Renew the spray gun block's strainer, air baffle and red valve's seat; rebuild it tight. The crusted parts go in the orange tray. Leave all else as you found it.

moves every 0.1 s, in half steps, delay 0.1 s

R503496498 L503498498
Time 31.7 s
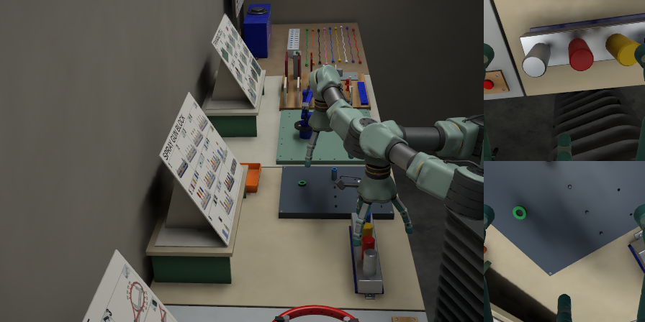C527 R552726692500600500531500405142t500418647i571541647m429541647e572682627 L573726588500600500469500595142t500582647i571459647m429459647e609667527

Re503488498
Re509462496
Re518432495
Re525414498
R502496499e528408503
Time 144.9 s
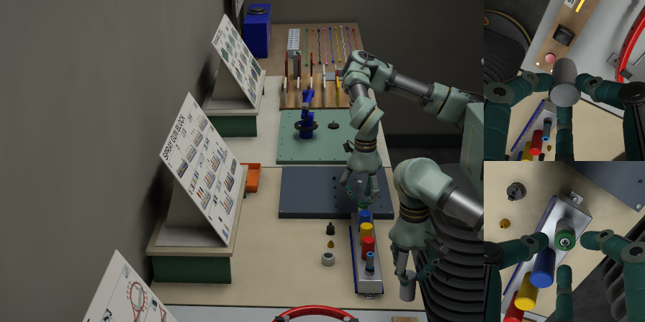C527 R574733641500600500600500491038t500473646i524513647m477513646e582663711 L580718528500600500443500418026t500522646i518490646m482490646e637682494

R431498455
R416526447
R416560445
R421584450
R438592460
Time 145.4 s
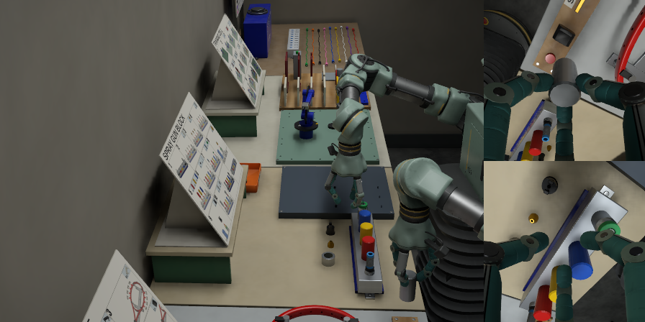C527 R559736632500600500600500491038t500473646i524513647m477513646e578668698 L580718528500600500443500418026t500522646i518490646m482490646e637682494

R452590470
R469572480
R482554488
R491530495
hold
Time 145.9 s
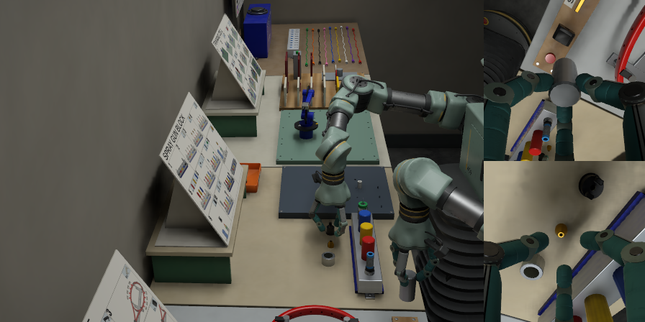C527 R551752626500600500600500491038t500473646i524513647m477513646e575679691 L580718528500600500443500418026t500522646i518490646m482490646e637682494

hold
R502498502
hold
hold
R502514502
R502530502
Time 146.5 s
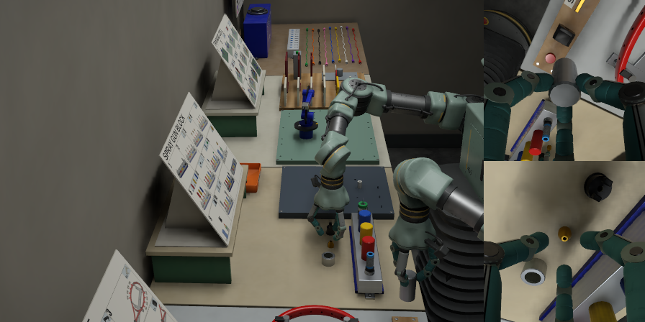C527 R550754626500600500600500491038t500473646i524513647m477513646e575679691 L580718528500600500443500418026t500522646i518490646m482490646e637682494

R503542504
R503544504
R503534504
R502526502500500500500
R502514502
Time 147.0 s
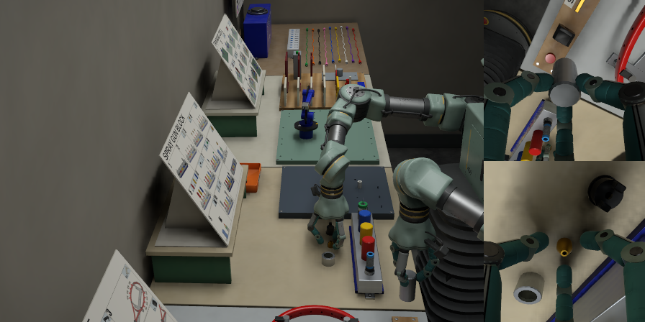C527 R550762626500600500600500491038t500473646i524513647m477513646e574685691 L580718528500600500443500418026t500522646i518490646m482490646e637682494

hold
R502500502
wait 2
Rt500504501i495498500m504498501
hold
Rt500505500i495497500m504498500
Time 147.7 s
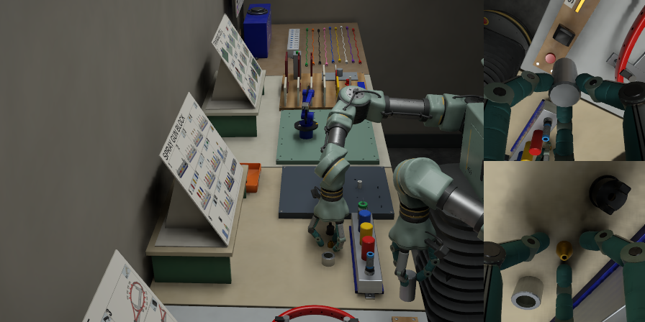C527 R550763626500600500600500491033t500476647i521512647m479512647e573685690 L580718528500600500443500418026t500522646i518490646m482490646e637682494

Rt500506500i495497500m505497500
Rt500506500i495497500m505497500
Rt500506500i495497500m505497500
Rt500506500i495497500m505497500
Rt500506500i495497500m505497500
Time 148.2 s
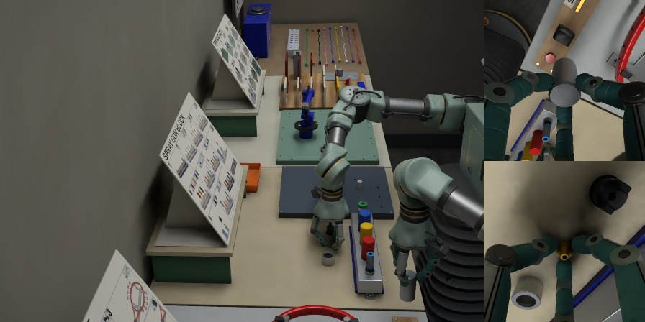C527 R550763626500600500600500491016t500485647i514508647m485509647e573685691 L580718528500600500443500418026t500522646i518490646m482490646e637682494

Rt500506500i495497500m505497500
Rt500503498i496498498m504498498
Rt500506496i492495495m508496495
Rt500507495i491494494m509495494
R504488503i491495495
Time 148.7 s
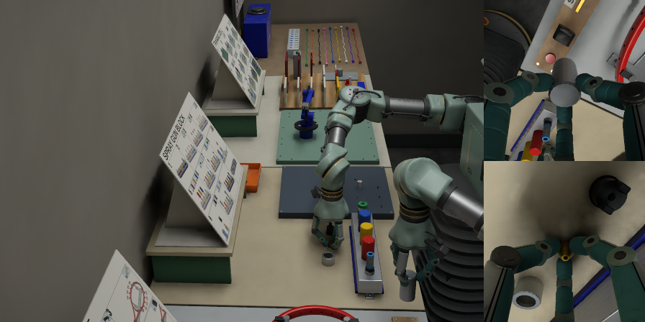C527 R550763626500600500600500491013t500487647i513507647m487508647e573685690 L580718528500600500443500418026t500522646i518490646m482490646e637682494

R509468505t500506497
R518438512
R531412520
R544394528
R555388535
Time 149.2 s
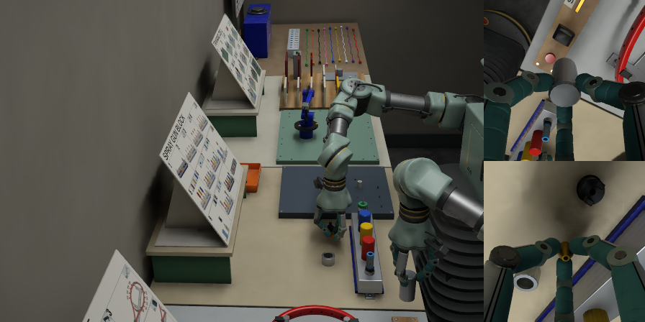C527 R554751628500600500600500491013t500487646i513507647m487507646e575677695 L580718528500600500443500418026t500522646i518490646m482490646e637682494

R564388540
R571394545 Lt501484492i480511489m521511488
R573412547
R573436549
R566464544
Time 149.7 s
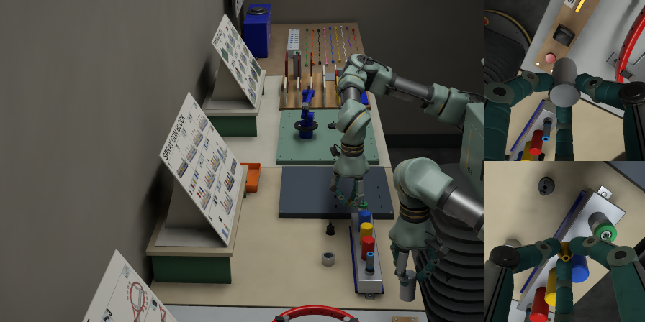C527 R567732637499600500600501491013t500487646i513507647m487507646e581663706 L580718528500600500443500418026t500521646i518490646m482490646e637682494

R555492537
R540506525
R522508515
Lt501485493
hold
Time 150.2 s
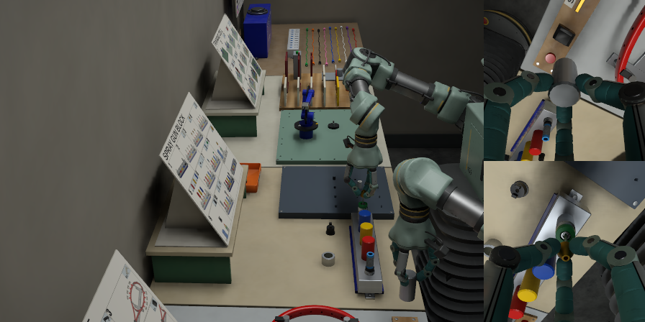C527 R574732642500600500600500491013t500487646i513507647m487507646e583663711 L580718528500600500443500418026t500521646i518490646m482490646e637682494

hold
R502504502
R500508502
R500512502
R500510502
R502506502
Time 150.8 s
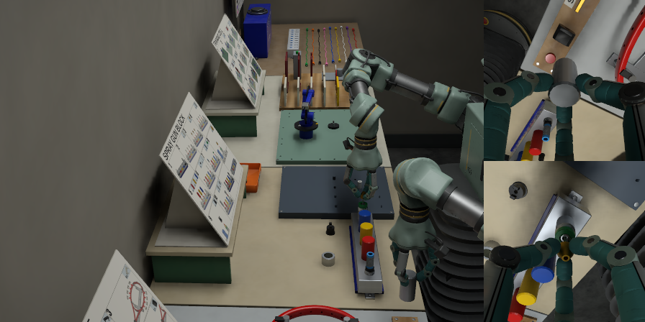C527 R574733642500600500600500491013t500487646i513507647m487507646e582664711 L580718528500600500443500418026t500521646i518490646m482490646e637682494

hold
hold
hold
R502508502
R502520502
R502526502
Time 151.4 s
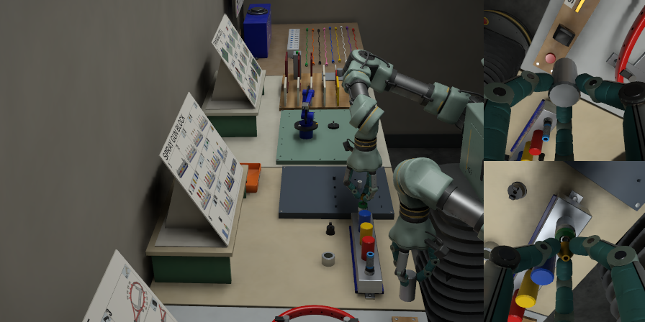C527 R574735642500600500600500491013t500487646i513507647m487507646e582665711 L580718528500600500443500418026t500521646i518490646m482490646e637682494

R502524502
hold
hold
hold
Rt500505498i493497497m506497497
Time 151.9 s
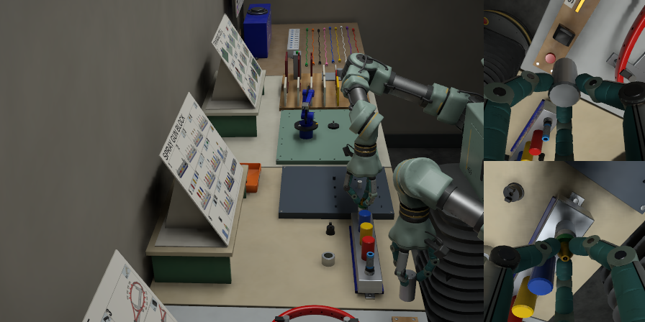C527 R574738642500600500600500491012t500487646i512507646m487507646e581667711 L580718528500600500443500418026t500521646i518490646m482490646e637682494

Rt500502499i498499499m502499499
Rt500499500i501500500m499500500
Rt500498500i502501500m498501500
Rt500497500i503502500m497502500
Rt500496500i504503501m496502500
Rt500490500i510506501m493505500
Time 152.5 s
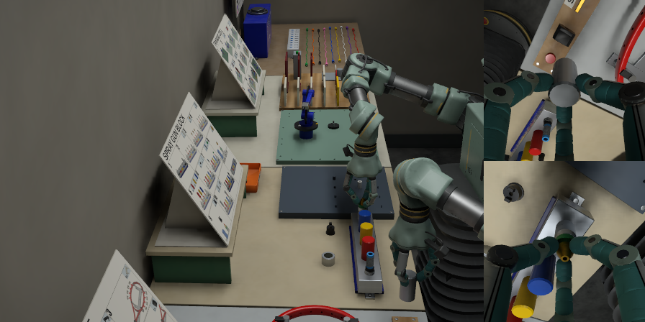C527 R574738641500600500600500491018t500483647i514508646m484509646e581667711 L580718528500600500443500418026t500521646i518490646m482490646e637682494

Rm494504500
Ri506503500
Ri502501500
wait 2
R502494502
R502478502
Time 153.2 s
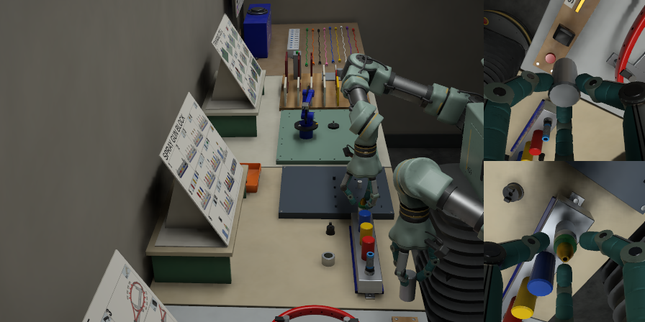C527 R574739642500600500600500491036t500474647i523513647m478513646e581667711 L580718528500600500443500418026t500521646i518490646m482490646e637682494

R500460502
R494452503
R486456504
R464478505
R444504505
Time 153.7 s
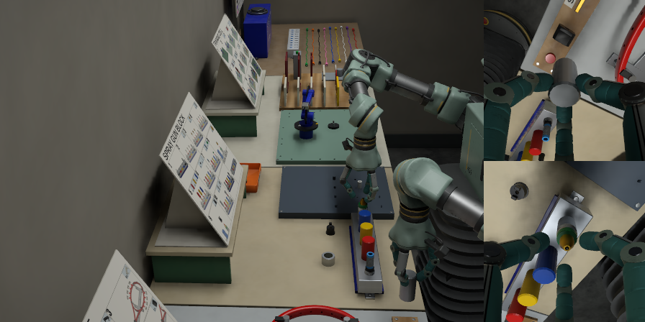C527 R573732642500600500600500491036t500474647i523513647m478513646e583663711 L580718528500600500443500418026t500521646i518490646m482490646e637682494

R426538508
R416564507
R420578509
R432580507
R452568506
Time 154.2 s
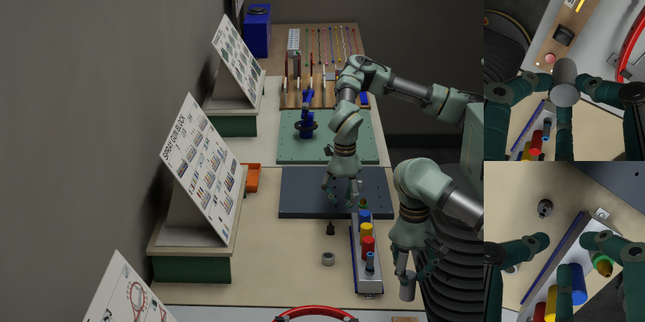C527 R558741643501600500600499491036t500474647i523513647m478513646e579671709 L580718528500600500443500418026t500521646i518490646m482490646e637682494

R468552504
R482530502
hold
hold
hold
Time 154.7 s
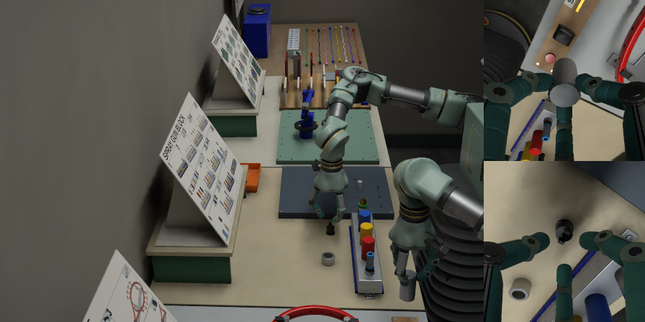C527 R552750643500600500600500491036t500474647i523513647m478513646e577676707 L580718528500600500443500418026t500521646i518490646m482490646e637682494

hold
R504514501
R504530501
R504546501
R502550502
R502546502
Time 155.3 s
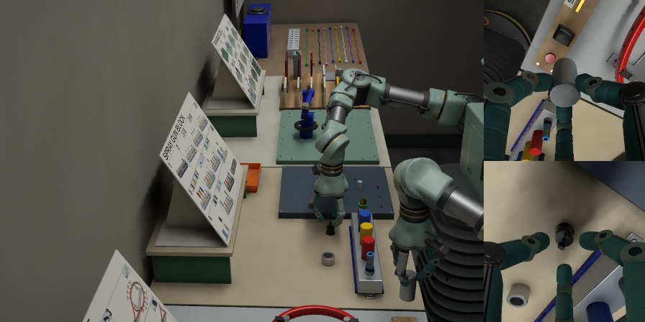C527 R552755643500600500600500491036t500474647i523513647m478513646e576680707 L580718528500600500443500418026t500521646i518490646m482490646e637682494

R502538502
R502524502
hold
hold
hold
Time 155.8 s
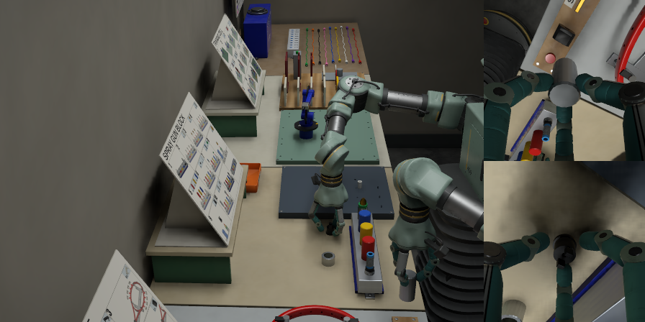C527 R552762643500600500600500491036t500474647i523513647m478513646e576684707 L580718528500600500443500418026t500521646i518490646m482490646e637682494

Lt501485493i479510489m521512488
hold
Rt500505500i496498500m504498500
hold
Rt500505500i495498500m504498500
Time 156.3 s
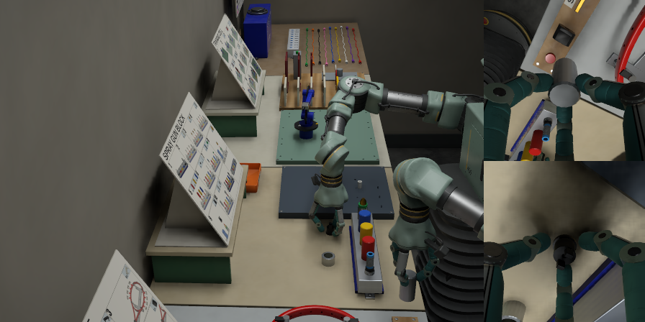C527 R552762643500600500600500491030t500478647i520512647m480512647e576684707 L580718528500600500443500418026t500521646i518489646m482490646e637682494

Rt500505500i495498500m504497500
Rt500505500i496497500m504497500
Rt500505500i496497500m504497500
Ri495497500m505498500
Rt500503498i496498498m504498498
Rt500506497i492495496m508496496
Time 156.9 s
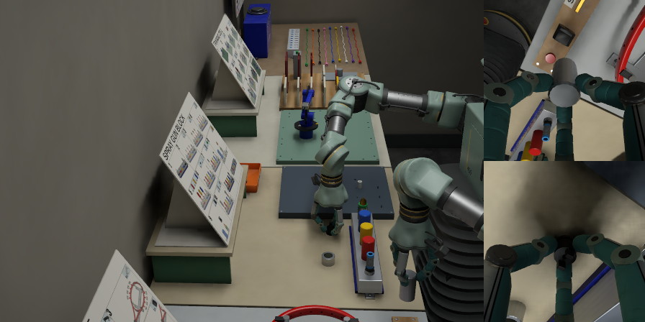C527 R552762643500600500600500491020t500483647i516509648m484509648e576683707 L580718528500600500443500418026t500521646i518489646m482490646e637682494

Rt500509495i488493493m511494493
R504486501
R506466501
R514436500i489494494m510494495
R524408501
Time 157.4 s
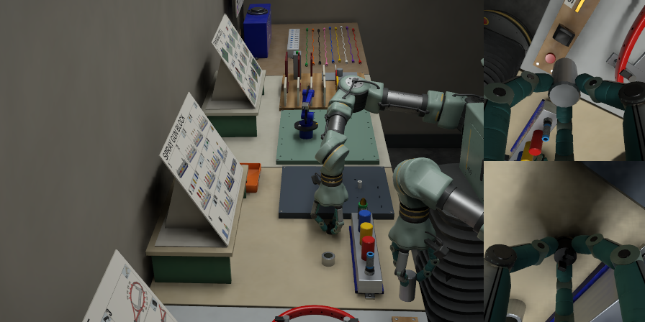C527 R552759643500600500600500491018t500484646i515509647m485509646e576681707 L580718528500600500443500418026t500521646i518489646m482490646e637682494

R536390501
R548384500e525420507
R559388500
R568394497
R572414498
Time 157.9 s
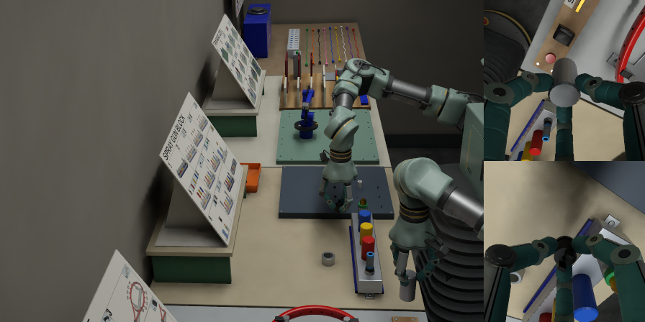C527 R560738642499600500600501491018t500484646i515508646m485509646e581666710 L580718528500600500443500418026t500521646i518489646m482490646e637683494

R572440498
R564470499
R553496501
R538510501
hold
